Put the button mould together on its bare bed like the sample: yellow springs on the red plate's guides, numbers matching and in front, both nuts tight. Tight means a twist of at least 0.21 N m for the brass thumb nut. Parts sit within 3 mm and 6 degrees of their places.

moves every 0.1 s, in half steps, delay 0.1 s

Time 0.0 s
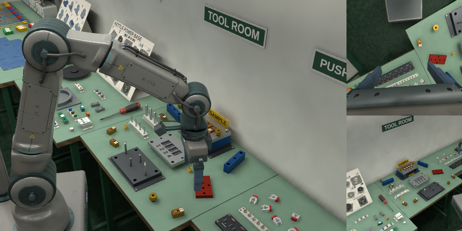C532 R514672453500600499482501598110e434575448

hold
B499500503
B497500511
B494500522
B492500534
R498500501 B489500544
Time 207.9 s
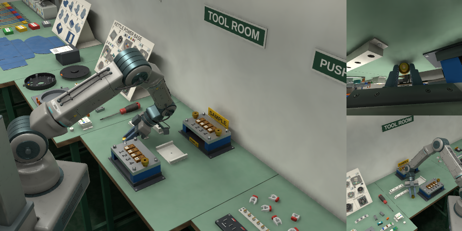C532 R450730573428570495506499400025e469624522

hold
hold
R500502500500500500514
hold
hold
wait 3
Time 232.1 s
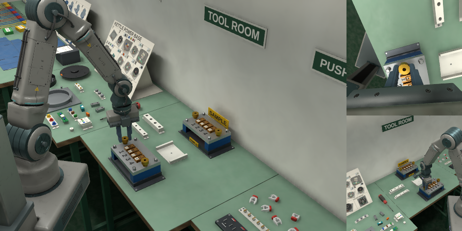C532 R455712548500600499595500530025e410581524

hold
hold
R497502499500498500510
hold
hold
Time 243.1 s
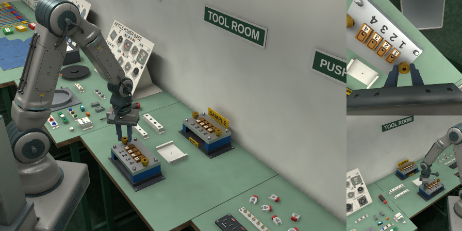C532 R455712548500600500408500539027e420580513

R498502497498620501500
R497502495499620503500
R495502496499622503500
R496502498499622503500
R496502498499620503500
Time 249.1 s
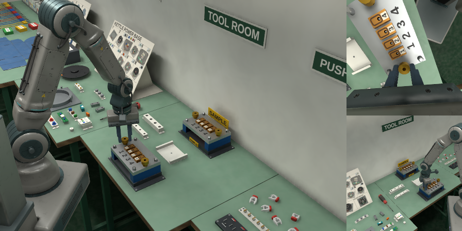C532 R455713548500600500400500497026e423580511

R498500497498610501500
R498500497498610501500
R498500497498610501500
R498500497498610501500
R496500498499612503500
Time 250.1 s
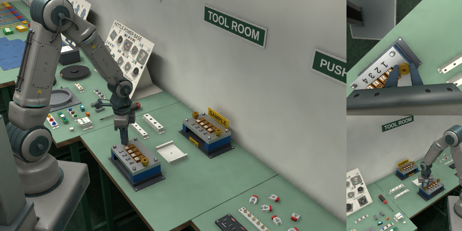C532 R454713548500600500503500600025e416580519

R499500498500502500519
hold
R500500500
hold
R500498500
R500486500
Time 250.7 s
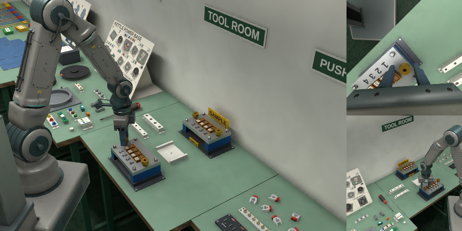C532 R454713548500600500504500600044e416580519

R501470502
R501448502
R500432500
R499430498
R500440500
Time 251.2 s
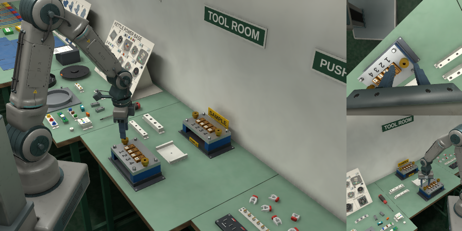C532 R454700548500600500504500600044e408576509

R501460502
R500480500
R500492500
hold
hold
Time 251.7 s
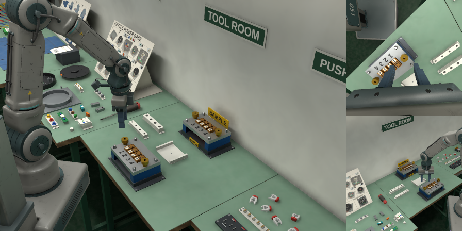C532 R454692548500600500504500600044e405574506

hold
hold
hold
hold
hold
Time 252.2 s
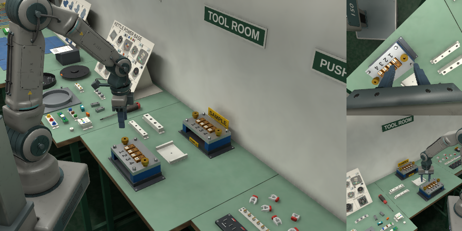C532 R454693548500600500504500600044e405574506

hold
hold
hold
hold
hold
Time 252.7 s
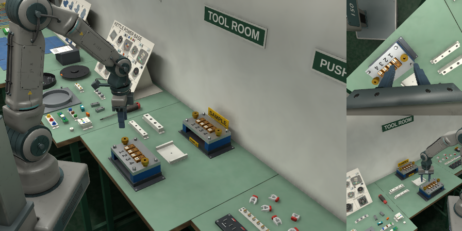C532 R454693548500600500504500600044e405574506

done
